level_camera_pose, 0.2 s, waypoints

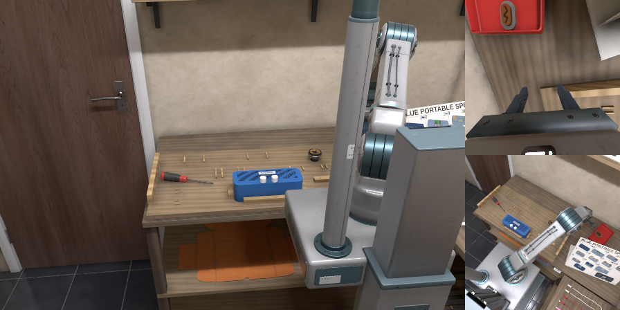R 530 706 1467, 7 98 20, -4 21 -98, 60. Base. Camera 820, -1 49 87, 100 2 0
R632677617507598520496521402060 B500500500

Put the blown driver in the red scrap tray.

R620677611505599516499516401063
